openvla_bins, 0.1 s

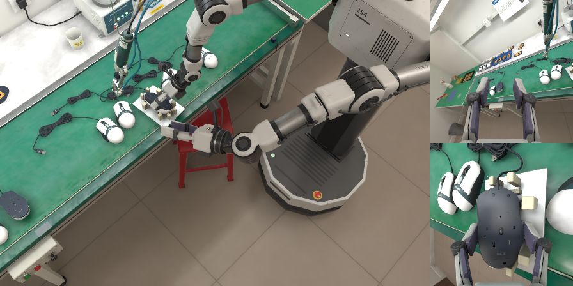R -219 -162 1728, -59 49 64, 50 -40 77, 72. L -118 -39 1157, -90 -24 36, 42 -30 86, 42. Camera 1532, 4 -44 -90

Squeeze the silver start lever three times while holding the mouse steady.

128 128 128 128 128 128 171 128 128 128 128 128 128 110
